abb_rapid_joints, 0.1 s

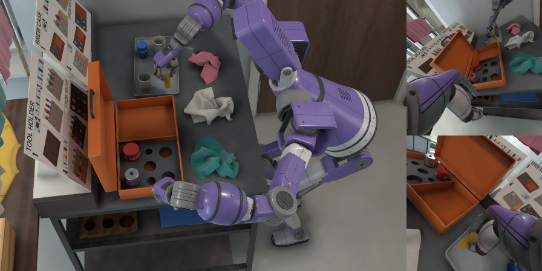R joints 134 73 -87 125 -106 68 -139, 509 -232 878, 0 0 -100, 97 26 0, 17, tips 15 30 124, 24 63 125, 6 63 125, -10 43 56. L joints 138 68 -75 74 116 -92 -46, 538 374 982, 0 0 -100, -50 87 1, 32, tips 15 -23 124, 21 -70 126, 4 -70 125, -12 -70 122. Torso joints 249. Base. Camera 523 1233 2507, -6 -58 -81, -99 12 -2
T_ROB_R: MoveAbsJ [134.5,73.1,-86.9,125.2,-105.8,67.9,-139.3], vmax, fine, tool0;
T_ROB_R: g_MoveTo 17.3;
T_ROB_R: Set_thumb [15.3,30.5,123.9];
T_ROB_R: Set_index [23.9,62.5,125.1];
T_ROB_R: Set_middle [6.2,63.0,125.0];
T_ROB_R: Set_ring [-10.1,42.6,56.3];
T_ROB_L: MoveAbsJ [138.3,67.5,-74.5,73.9,115.8,-92.0,-46.5], vmax, fine, tool0;
T_ROB_L: g_MoveTo 31.6;
T_ROB_L: Set_thumb [15.3,-23.4,124.3];
T_ROB_L: Set_index [21.3,-70.0,125.8];
T_ROB_L: Set_middle [3.8,-70.0,125.3];
T_ROB_L: Set_ring [-12.1,-70.3,121.7];
Set_torso [248.8];
Set_base [0.0,0.0,0.0];

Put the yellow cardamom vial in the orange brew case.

T_ROB_R: MoveAbsJ [137.8,70.4,-84.7,123.1,-101.5,71.4,-140.6], vmax, fine, tool0;
T_ROB_R: g_MoveTo 2.4;
T_ROB_R: Set_thumb [16.6,43.7,119.9];
T_ROB_R: Set_index [22.8,56.0,123.2];
T_ROB_R: Set_middle [5.8,56.4,122.2];
T_ROB_R: Set_ring [-10.1,42.2,56.5];
T_ROB_L: MoveAbsJ [138.0,67.5,-74.3,73.9,115.7,-92.0,-46.5], vmax, fine, tool0;
T_ROB_L: g_MoveTo 31.5;
T_ROB_L: Set_thumb [15.2,-23.6,124.3];
T_ROB_L: Set_middle [3.8,-69.8,124.9];
T_ROB_L: Set_ring [-12.5,-71.0,121.7];
